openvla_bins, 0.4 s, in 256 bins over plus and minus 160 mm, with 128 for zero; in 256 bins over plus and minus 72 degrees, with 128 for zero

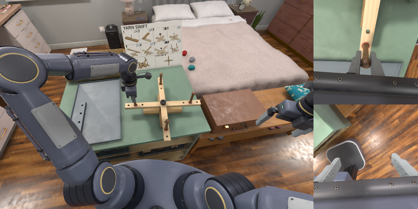R 443 85 480, 0 57 82, 93 31 -22, 110. L -123 -33 699, -1 58 82, 12 81 -57, 18. Base. Camera 694, 0 -58 -82

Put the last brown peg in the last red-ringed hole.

128 128 128 128 128 128 255 128 129 128 128 128 128 0 128 128 128
